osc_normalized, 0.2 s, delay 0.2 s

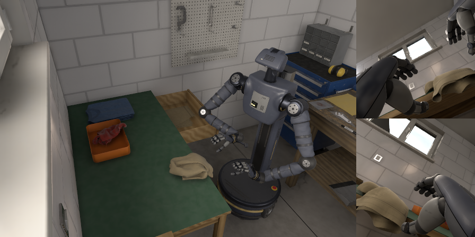R 442 -49 211, 92 -8 -37, 36 -11 93, 76, tips 15 2 124, 21 92 126, 4 92 125, -12 93 121, -27 93 108. L 447 115 137, 87 -49 -3, -3 1 -100, 66, tips 15 -7 125, 21 -87 125, 4 -88 125, -13 -88 121, -28 -90 109. Base. Camera 1446 766 1333, -52 -63 -58, -77 63 1

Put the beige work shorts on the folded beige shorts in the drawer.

[-0.003, 0.007, -0.061, -0.005, -0.052, 0.010, -0.58, 0.000, 0.000, 0.000, 0.000, 0.000, 0.000, 0.000, 0.000, 0.000, 0.000, 0.000, 0.000, 0.000, 0.000, 0.000, 0.000, 0.000, 0.000, 0.000, 0.000, 0.000, -0.38, 0.000, 0.000, 0.000, 0.000, 0.000, 0.000, 0.000, 0.000, 0.000, 0.000, 0.000, 0.000, 0.000, 0.000, 0.000, 0.000, 0.000, 0.000]
